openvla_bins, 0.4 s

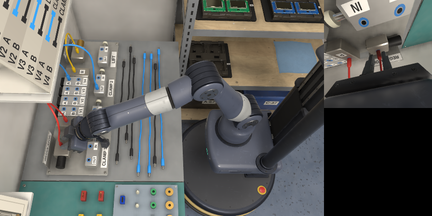R -344 122 1057, -69 36 63, 2 88 -47, 23. Base. Camera 1073, 4 -48 -88

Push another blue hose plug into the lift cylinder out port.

173 84 139 135 157 76 54 128 128 128
